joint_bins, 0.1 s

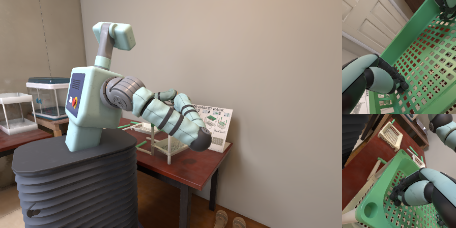R joints 49 49 -32 123 107 -92 4, 413 -88 792, 1 0 -100, 0 100 0, 0, tips 13 49 100, 19 37 101, 4 34 100. L joints 76 26 -46 77 103 -83 -9, 563 -38 791, 1 -1 -100, -7 100 -1, 0, tips 11 -49 98, 17 -31 100, 4 -32 100. Torso joints 133. Base. Camera -165 -785 1109, 63 74 -24, 76 -64 2

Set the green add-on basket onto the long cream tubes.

130 127 127 124 129 128 126 0 128 128 128 128 128 128 128 128 128 129 128 129 124 129 128 125 0 128 128 128 128 128 128 128 128 128 128 128 128 128
